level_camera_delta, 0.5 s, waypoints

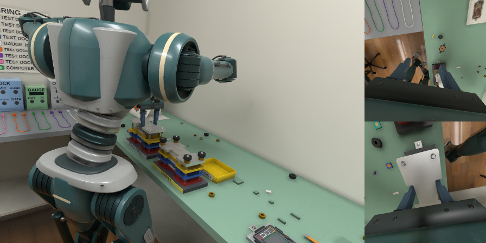R -112 327 984, 0 100 0, -80 0 -60, 52. L -351 141 1159, 0 100 1, 96 0 28, 72. Base. Camera 1269, 3 29 96, 99 -11 0

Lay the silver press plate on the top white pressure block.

R500520500500500500490 B500500500
